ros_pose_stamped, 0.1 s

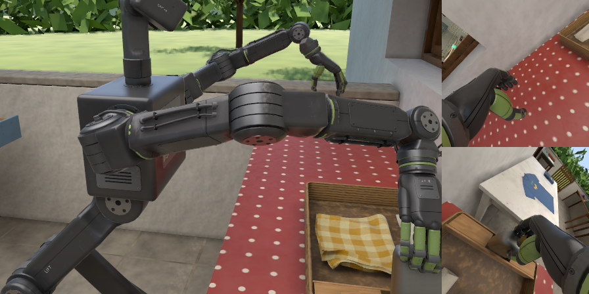R 624 -282 160, 0 1 -100, 6 -100 -1, 36, tips 14 21 124, 21 73 125, 4 72 125, -12 72 121, -27 71 110. L 502 495 274, 0 0 -100, -100 1 0, 63, tips 15 -8 124, 21 -86 125, 4 -86 125, -12 -85 122, -27 -88 109. Base. Camera 384 -926 565, -16 93 -33, 98 17 1
right_pose: {position: {x: 0.6238, y: -0.2823, z: 0.1599}, orientation: {x: -1.000, y: -0.031, z: -0.001, w: 0.003}}
right_gripper: {position: 0.0361}
right_thumb: {thumb_x: 0.0145, thumb_y: 0.0213, thumb_z: 0.1244}
right_index: {index_x: 0.0213, index_y: 0.0725, index_z: 0.1255}
right_middle: {middle_x: 0.0043, middle_y: 0.0724, middle_z: 0.1252}
right_ring: {ring_x: -0.0122, ring_y: 0.0719, ring_z: 0.1214}
right_little: {little_x: -0.0274, little_y: 0.0708, little_z: 0.1095}
left_pose: {position: {x: 0.5017, y: 0.4952, z: 0.2735}, orientation: {x: 0.704, y: -0.710, z: 0.001, w: 0.002}}
left_gripper: {position: 0.0626}
left_thumb: {thumb_x: 0.0151, thumb_y: -0.0081, thumb_z: 0.1244}
left_index: {index_x: 0.0212, index_y: -0.0856, index_z: 0.1251}
left_middle: {middle_x: 0.0042, middle_y: -0.0856, middle_z: 0.1252}
left_ring: {ring_x: -0.0123, ring_y: -0.0854, ring_z: 0.1216}
left_little: {little_x: -0.0275, little_y: -0.0876, little_z: 0.1094}
base: {forward: 0.0000, left: 0.0000, turn_left: 0.000}

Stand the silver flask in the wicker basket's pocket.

right_pose: {position: {x: 0.6235, y: -0.2823, z: 0.1554}, orientation: {x: -1.000, y: -0.031, z: 0.001, w: 0.003}}
right_gripper: {position: 0.0216}
right_thumb: {thumb_x: 0.0141, thumb_y: 0.0504, thumb_z: 0.1155}
right_index: {index_x: 0.0205, index_y: 0.0569, index_z: 0.1216}
right_middle: {middle_x: 0.0041, middle_y: 0.0633, middle_z: 0.1224}
right_ring: {ring_x: -0.0122, ring_y: 0.0681, ring_z: 0.1206}
right_little: {little_x: -0.0268, little_y: 0.0687, little_z: 0.1093}
left_pose: {position: {x: 0.5018, y: 0.4954, z: 0.2733}, orientation: {x: 0.705, y: -0.710, z: 0.001, w: 0.002}}
left_thumb: {thumb_x: 0.0152, thumb_y: -0.0086, thumb_z: 0.1243}
left_index: {index_x: 0.0212, index_y: -0.0856, index_z: 0.1255}
left_middle: {middle_x: 0.0041, middle_y: -0.0862, middle_z: 0.1247}
left_ring: {ring_x: -0.0121, ring_y: -0.0858, ring_z: 0.1218}
left_little: {little_x: -0.0275, little_y: -0.0878, little_z: 0.1094}
base: {forward: 0.0000, left: 0.0001, turn_left: 0.000}
